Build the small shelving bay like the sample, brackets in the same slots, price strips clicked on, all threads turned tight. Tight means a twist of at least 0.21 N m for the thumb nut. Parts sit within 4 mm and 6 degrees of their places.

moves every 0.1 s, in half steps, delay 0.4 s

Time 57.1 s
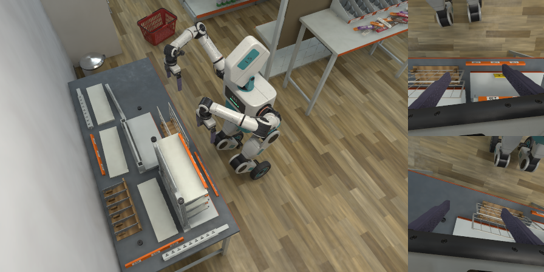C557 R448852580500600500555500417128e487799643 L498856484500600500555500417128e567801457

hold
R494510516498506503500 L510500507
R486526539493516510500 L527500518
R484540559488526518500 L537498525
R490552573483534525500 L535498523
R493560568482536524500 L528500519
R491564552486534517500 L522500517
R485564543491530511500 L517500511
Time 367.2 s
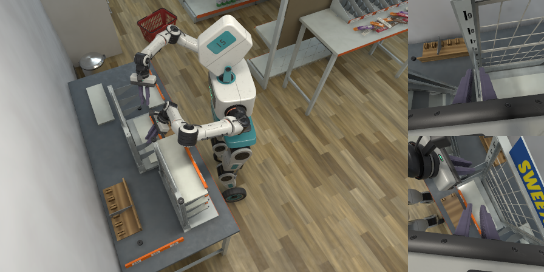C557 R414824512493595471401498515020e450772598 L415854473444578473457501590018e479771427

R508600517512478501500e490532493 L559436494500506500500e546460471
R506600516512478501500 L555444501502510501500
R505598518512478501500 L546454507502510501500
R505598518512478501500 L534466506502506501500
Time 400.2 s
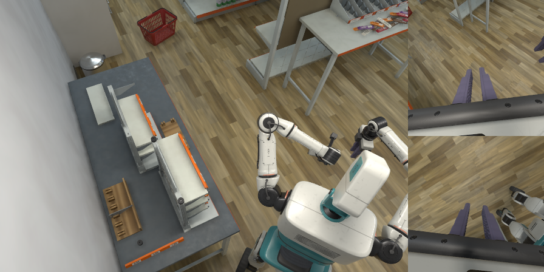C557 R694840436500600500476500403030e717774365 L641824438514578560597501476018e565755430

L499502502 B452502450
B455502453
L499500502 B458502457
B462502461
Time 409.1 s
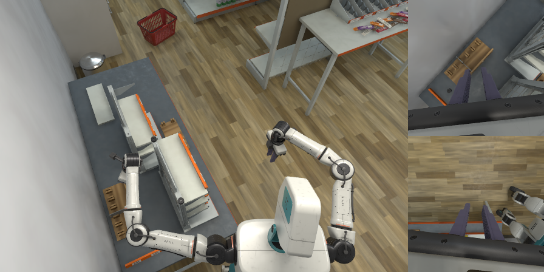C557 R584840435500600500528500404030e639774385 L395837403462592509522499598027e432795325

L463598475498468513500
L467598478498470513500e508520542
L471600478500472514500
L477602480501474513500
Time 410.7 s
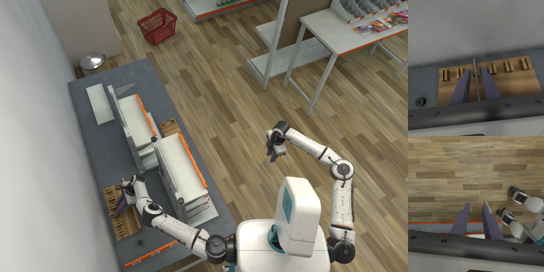C557 R584840435501600500528500404030e639774385 L373902389444579474458500591027e440810349

L502552497
L500550500
L502540501502500501500
L502528501
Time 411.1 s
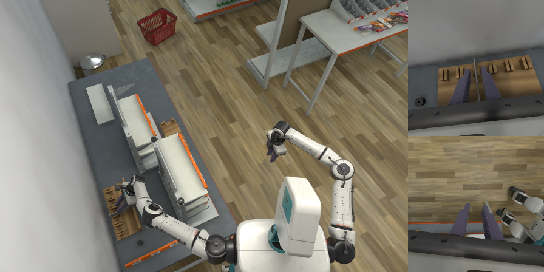C557 R584840435501600500528500404030e639774385 L373903389444579474458500591027e441812350

L500514500
hold
hold
L500498500500500500473
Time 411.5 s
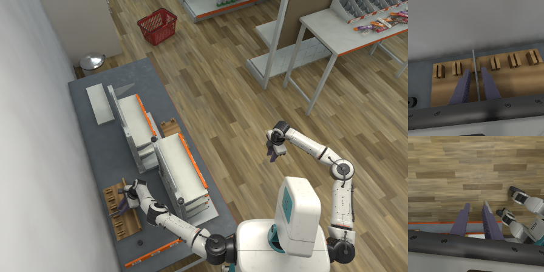C557 R584840435501600500528500404030e639774385 L373915388444579474458500591027e445819353

hold
hold
hold
hold
hold
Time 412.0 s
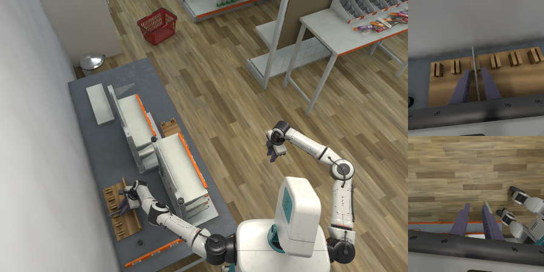C557 R584840435501600500528500404030e639774385 L373916388444579475458499591027e445821354

L499478502
L500454500
L503434499500502500500
L506424502498504499500
L513410502498504496500
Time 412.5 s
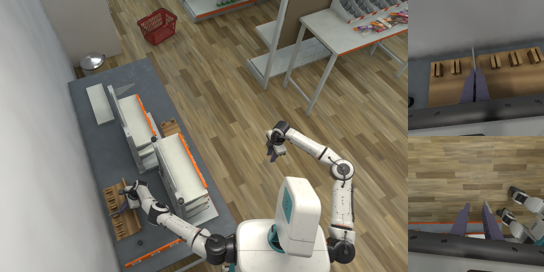C557 R584840435501600500528500404030e639774385 L373916388444579474458500591002e445821354

L522400503496506495500
L531398504496508495500
L535400505494510494500
L540402505494510494500
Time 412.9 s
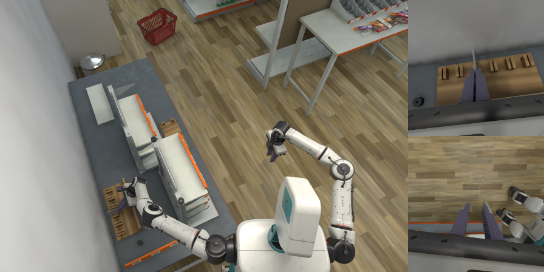C557 R584840435501600500528500404030e639774385 L374903389444579475460500592002e440810348

L545404508493510493500
L548406511492510494500
L550408512492512494500
L552410513493512493500
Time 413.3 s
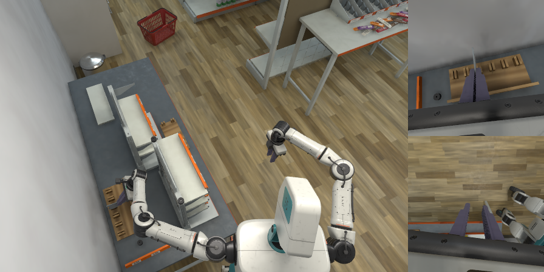C557 R584840435501600500528500404030e639774385 L380881389446581477466503594002e434801336

L556410514494512491500
L558412517493514493500e507470512
L558414517493516493500
L560414519494516491500
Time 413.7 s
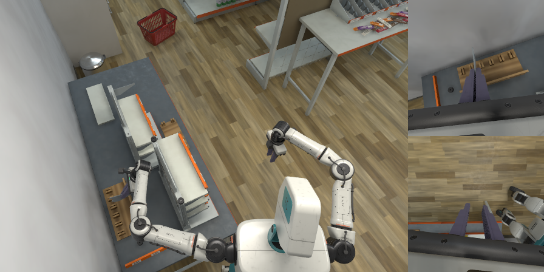C557 R584840435501600500528500404030e639774385 L390860392447582478475509596002e433798332

L562416522496516492500e514460526
L564418526494516494500e521438526
L564418526496516495500e526426522
L566420527497518493500e531424518
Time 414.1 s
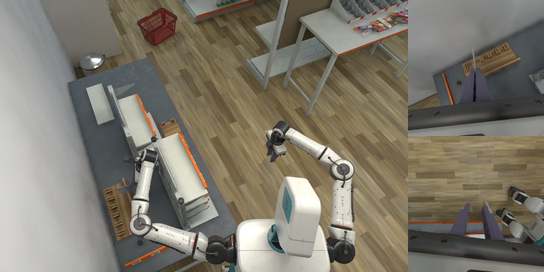C557 R584840435501600500528500404030e639774385 L403840395450584480486515598002e434792334

L566424530500520493500e534428521
L568426536499520494500e539436524
L570430540501520496500e541444528
L572434544502520497500e541452528
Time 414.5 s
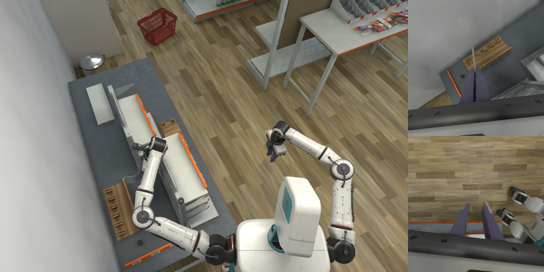C557 R584840435501600500528500404030e639774385 L417822400452586484499518598002e438780339

L574436547504522498500e543458529
L575442553506524499500e545464530
L576448559509524501500e546468528
L577456561511524502500e546472528
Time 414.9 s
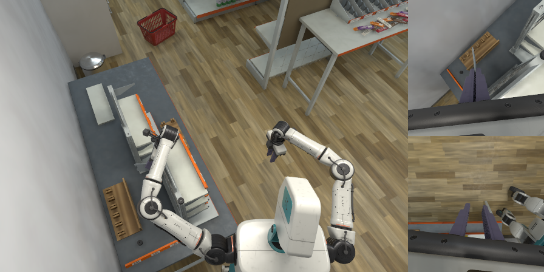C557 R584840435501600500528500404030e639774385 L432806408454588490515519597002e447766344

L578462567514526504500e546476528
L578472574517526507500e543482526
L577482576519524508500e540486527
L569492570519522511500
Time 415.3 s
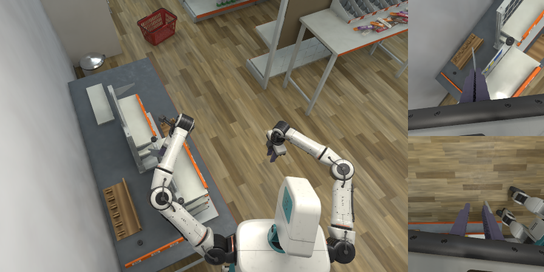C557 R584840435501600500528500404030e639774385 L447794417454589500530516594002e457757351

L557498562519518511500
L543500548514514507500
L529498532509510504500
L516496516506506502500
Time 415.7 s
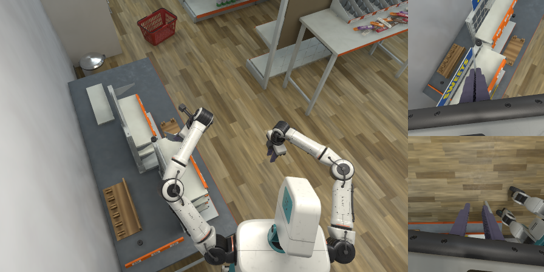C557 R584840435501600500528500404030e639774385 L466786435452585521549506587002e467753357

hold
hold
hold
B499500500
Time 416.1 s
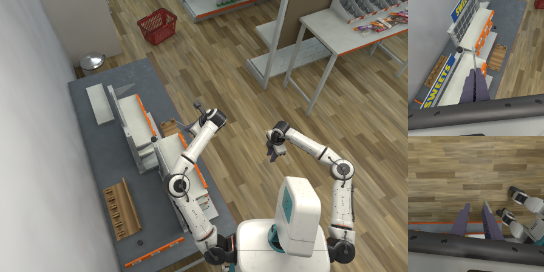C557 R584840435501600500528500404030e639774385 L476786446450579535558500582002e471752360

B490500500
B475500500
B461500500
B453500500
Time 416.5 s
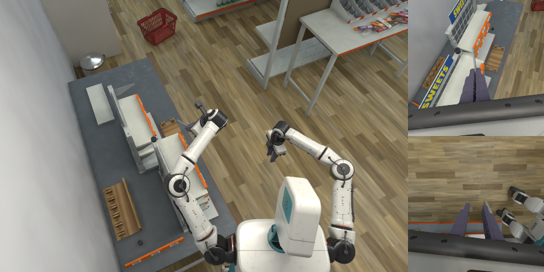C557 R584840435501600500528500404030e639774385 L477786446450578537559500581002e471752360

B454500500
B463500500
B480500500
B495500497
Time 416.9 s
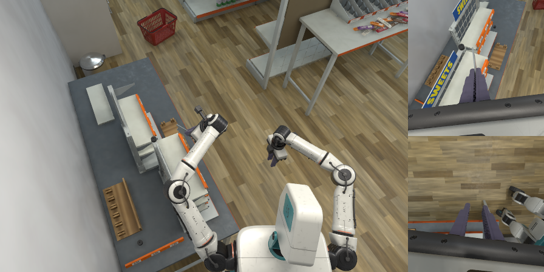C557 R584841426501600499528499404030e639774375 L477786437450579536558500581002e472752351

B503500491
L501504506 B504500483
B503500473
R502498497 L504498498 B502500464
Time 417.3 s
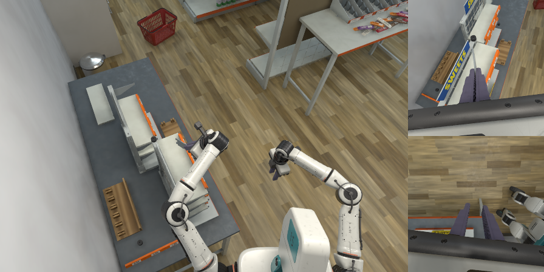C557 R584840409501600500528500404030e639774359 L477785419450578537559499581002e471752334

B503500456
L503500502 B504500448
B505500441
R503500499 B505499435
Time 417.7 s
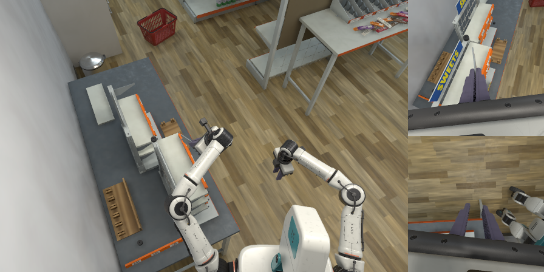C557 R591840410501600500523500403030e643774357 L484786426452579539563500578002e475752341

B505499431
L503498499 B506500427
B506500423
B506499421
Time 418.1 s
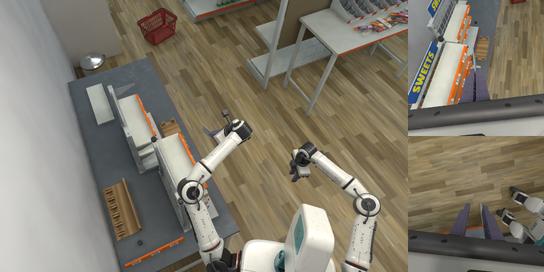C557 R612840407500600500507500400030e655774346 L509786439458579546574500567002e486752356

R501500498 B507499420
B507500420
L500500500 B506500422
B506500424
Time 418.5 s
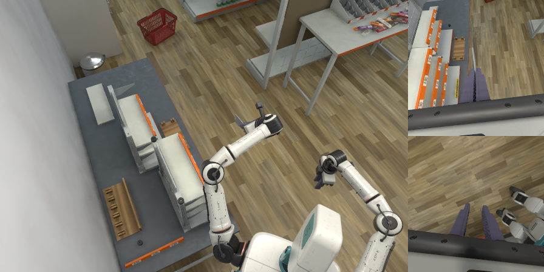C557 R640840396500600500485500401030e669774327 L548786451470579554587500549002e507752375

B506499428
B506499432
B505500438
B504500444
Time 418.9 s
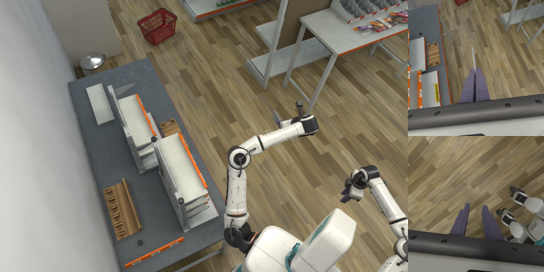C557 R668841378500600500461500408030e679774304 L592786453483579560596500527002e534752390

B504500451
R499500502 L497500501 B504500459
R499500502 B503500467
B502500476
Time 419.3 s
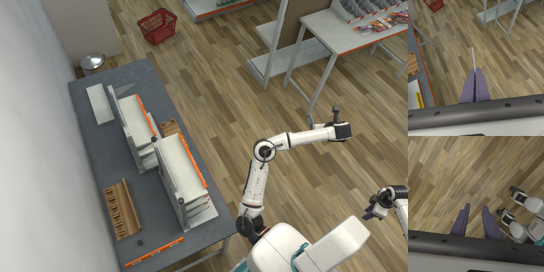C557 R686841359500600500445500417030e683774282 L625786448495578562600500508002e559752397

L497498501 B501500485
R499500502 L496498502
B502500502
R499500502 B505500508
